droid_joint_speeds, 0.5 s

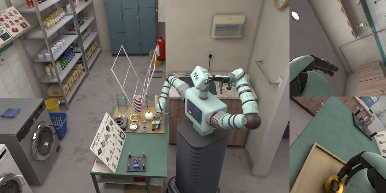R joints -26 81 -25 127 49 -22 12, 215 -330 874, 0 0 -100, 77 64 0, 16, tips 14 19 91, 14 57 92, 5 37 58. L joints 159 91 -49 124 142 -139 56, 153 255 1631, 81 55 -21, -58 69 -44, 81, tips 13 10 103, 18 -89 104, 3 -90 105. Torso joints 361. Base. Camera 922 1086 2340, -32 -76 -57, -91 42 -6

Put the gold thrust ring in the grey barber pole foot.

[0.65, 0.05, -0.15, 0.20, 0.44, -0.49, 0.17, 0.99, 0.000, 0.000, 0.000, 0.000, 0.000, 0.000, 0.000, 0.000, -0.006, 0.00, 0.00, 0.00, 0.00, 0.00, 0.00, 0.00, 0.00, 0.000, 0.000, 0.000, 0.000, 0.000, 0.000, 0.000, 0.000, 0.000, 0.000, 0.000, 0.000, 0.000]
